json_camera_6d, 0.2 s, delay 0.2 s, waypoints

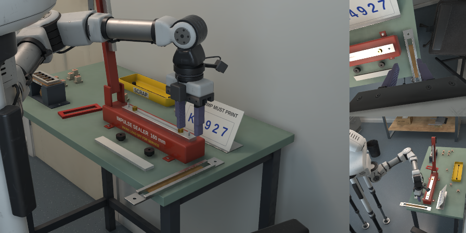R 35 23 1172, 2 92 40, 67 28 -68, 48. Base. Camera 609, -1 -92 -40
{"arm": {"position": [0.035, 0.023, 1.172], "rotation": [0.740, -0.281, 0.610, 0.672, 0.284, -0.684], "gripper": 0.048}, "base": [0.000, 0.000, 0.000]}

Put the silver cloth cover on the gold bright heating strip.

{"arm": {"position": [0.039, 0.056, 1.165], "rotation": [0.750, -0.273, 0.603, 0.662, 0.293, -0.690], "gripper": 0.048}, "base": [0.000, 0.000, 0.000]}
